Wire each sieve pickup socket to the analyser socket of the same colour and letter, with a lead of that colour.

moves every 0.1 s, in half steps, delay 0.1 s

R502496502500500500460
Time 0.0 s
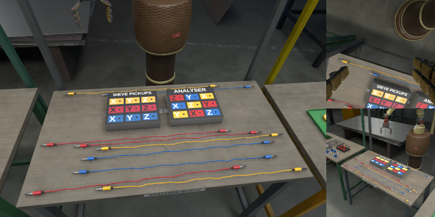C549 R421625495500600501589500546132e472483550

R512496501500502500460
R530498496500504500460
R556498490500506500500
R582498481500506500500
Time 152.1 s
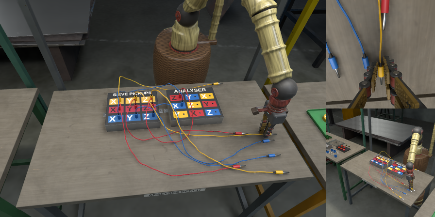C549 R621694386514599501495500600013e573563462

R446428502498498534500
R434430502500498539500
R420438501498500536500
R409444502498500534500
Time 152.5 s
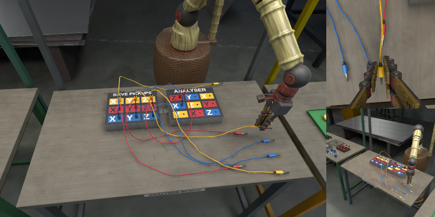C549 R610680387492600500494500600013e574557467

R403450505499500531500
R399456504499498531500
R399460502498498528500
R399462504498500528500
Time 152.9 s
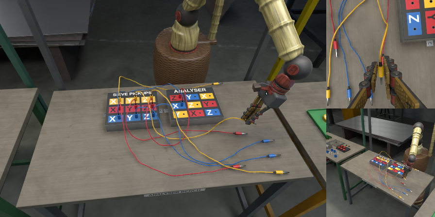C549 R591670387470595498494500600013e570552470

R399460504498500528500
R398460506499500531500
R400462508499498533500
R403464513498498534500
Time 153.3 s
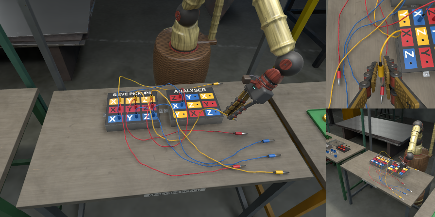C549 R570663387452588497493500600013e566548472

R412468519496500536500
R425472526496500538500
R442478532497498540500
R457486538497498540500
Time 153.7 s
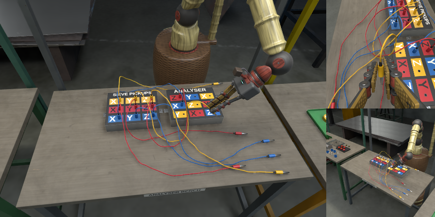C549 R552656391432573494492500600013e564547475

R472492541497500540500
R484496546498500538500
R492500545498500538500
R493502548498500538500
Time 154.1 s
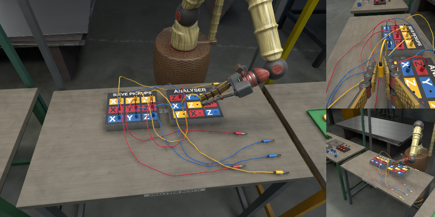C549 R546655399414551492491500600013e569550474

R484502546496500538500
R471502539496498536500
R447502525498500526500
R432502510498500516500
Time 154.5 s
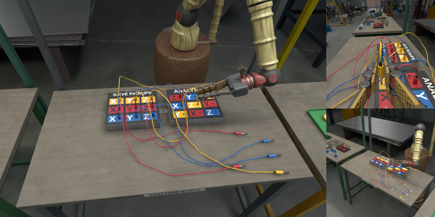C549 R543655408404526490490500599013e575557472

R440516501498500508500
R461536500499500504500
R484550500
R496552501
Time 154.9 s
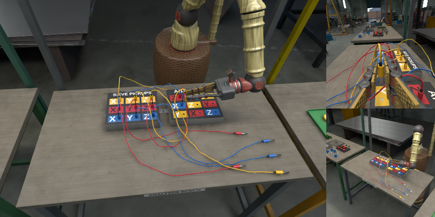C549 R531661408402517491490500600013e573563466

R503546503500500500500
R505534503
R502518502
hold
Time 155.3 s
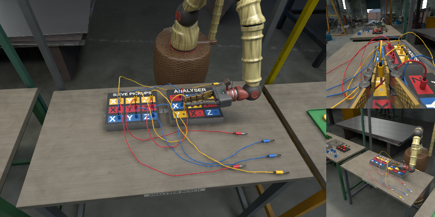C549 R533670408402517491490500600013e575569463

R497498503
hold
hold
hold
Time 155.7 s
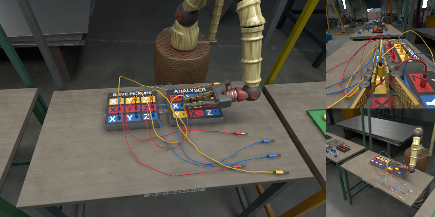C549 R533671408402517490490500600013e576569463

R496504501
R494510501
R494514501
R498514500
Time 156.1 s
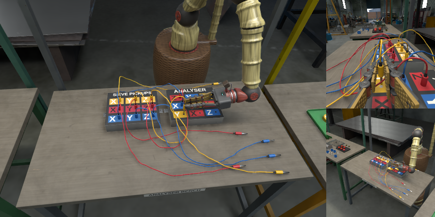C549 R532673408402517491490500600013e576571462

R498518502
R498520502
R498520502500498498500
R498520502
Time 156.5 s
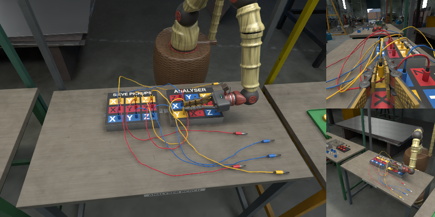C549 R532677408402517490490500600013e577573460

R498522502501500496500
R498518502501500494500
R498520502
R498526502
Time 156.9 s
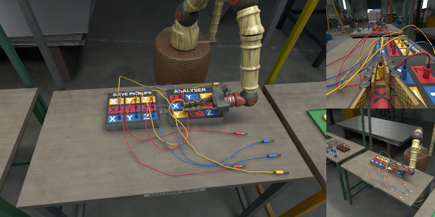C549 R532679408402517490490500600013e577575459

R496530501500500492500
R496528501
hold
R495514503
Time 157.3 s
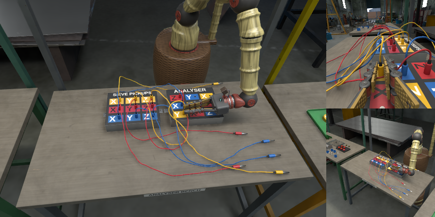C549 R532681408402517490490500600013e578577458

hold
hold
R495506503501500496500
R495500503500500498511
R495498503
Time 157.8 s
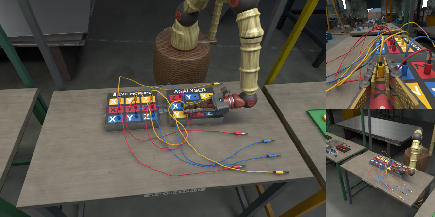C549 R532681408402517490490500600013e578577458

Re496508507
hold
hold
hold
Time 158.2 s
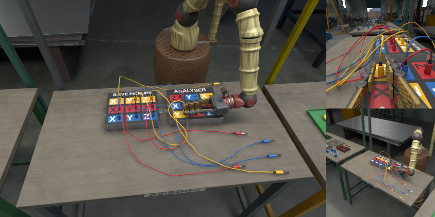C549 R532682408402518490490500600024e577577459

R503496503
R518492504500500498500
R534486505501500494500
R544476506502502482500
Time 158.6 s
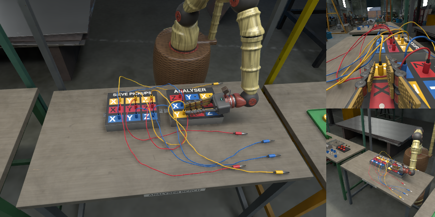C549 R535681408402519490490500600024e578577460

R548466505503504470500
R552460495502504464500
R555464484502504462500
R561470464502504462500
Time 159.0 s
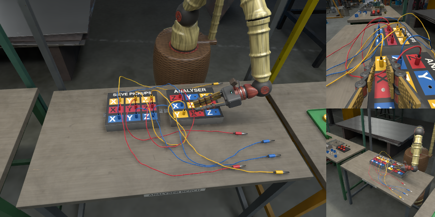C549 R546674408408539493492500600024e578565467

R567474449502506462500
R571478438502506462500
R572480434502504462500
R571482432503504460500
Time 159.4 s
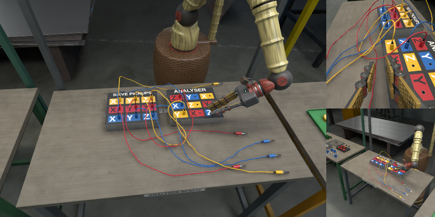C549 R560670397422563497496500600024e575558469

R569482431501504459500
R569486429498504461500
R569488431498504461500
R569494431500504461500
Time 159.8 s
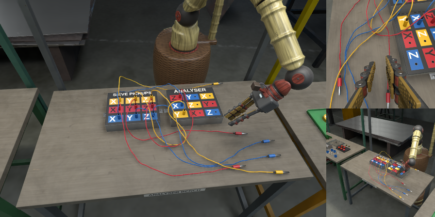C549 R576667382443582500499500600024e574558465

R569496431500502461500
R569502431498504461500
R568504433498504461500
R568508433498504461500
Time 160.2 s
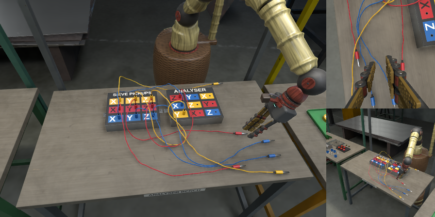C549 R591667367468595501502499600024e573564457

R568512433497504460500
R568516435497504460500
R565520437496504462500
R558530443498504465500
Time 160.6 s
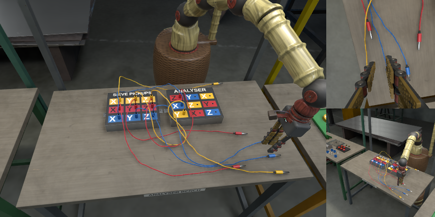C549 R607670352495600501505499600024e573574448

R548538451497504469500
R534538465497504475500
R521528478498502483500
R508516493498500489500
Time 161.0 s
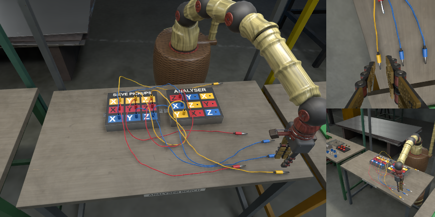C549 R617677342514599500507499600024e572586441

hold
hold
hold
R499512504500498500500
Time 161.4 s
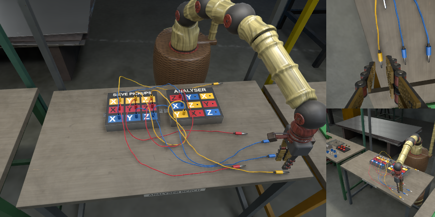C549 R617679341517598499507500600024e571588440

R500526502500496500500
R497544503500494500500
R497552503500492500500
R497554505500492500500
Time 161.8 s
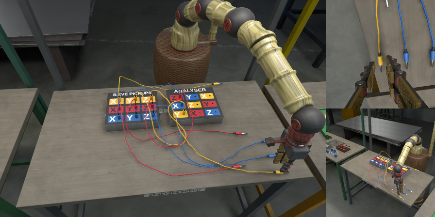C549 R617686341517599500504500600024e571591439

R497546503
R497532503498498500500
R497522503498500500476
R499510504
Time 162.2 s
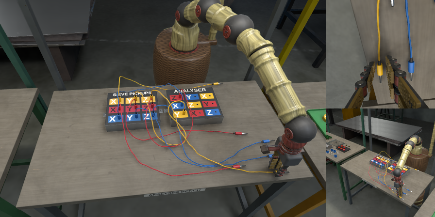C549 R617696341517599500500500600024e572597437

R499504504500500500500
hold
hold
hold
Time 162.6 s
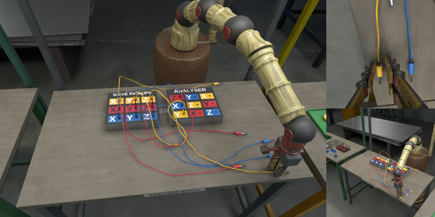C549 R617696342516599501500499600015e572598437

hold
hold
hold
R491486502500500502500
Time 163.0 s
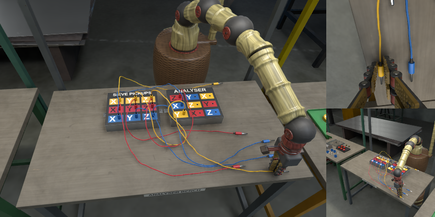C549 R617697342517599500500499600013e572598437

R485466503500498508500
R472442508500498520500
R458428513499498531500
R447426517498498536500
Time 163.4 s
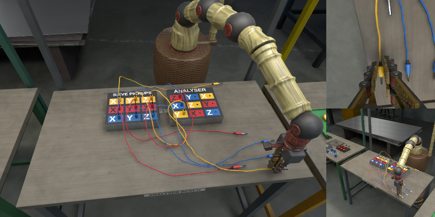C549 R612687342504600500499500600013e574592439

R438432519500498539500
R433440526500498539500
R425446534500498539500
R417450541499498541500
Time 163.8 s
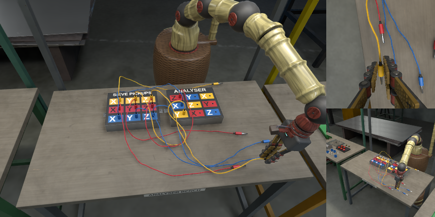C549 R599675347477597499497500600013e575583443

R414452544499498541500
R415458549499498541500
R418462554499498541500
R425468561499498541500
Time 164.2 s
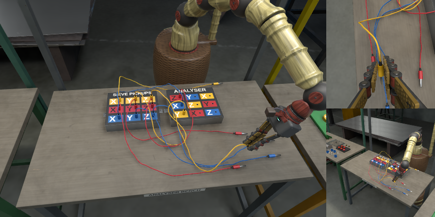C549 R584668355454589497496501600013e575575449

R433470569499498541500
R441478583499500541500
R449484593499500541500
R459492602500498539500
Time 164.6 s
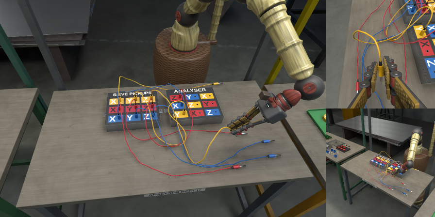C549 R570663373428570495494501600013e577564460

R468498608500498537500
R475504611498500536500
R481508613498500534500
R485510613499500533500
